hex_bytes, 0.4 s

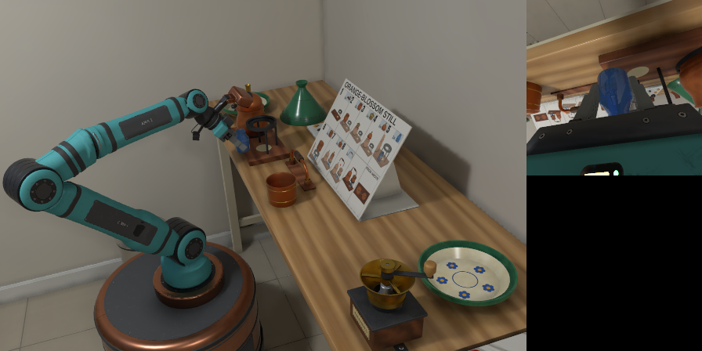R -146 789 1582, 63 77 14, -23 1 97, 48. Camera 872, -4 50 86, 100 9 0

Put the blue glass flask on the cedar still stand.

8999A689A7CA7FE7B3AB9
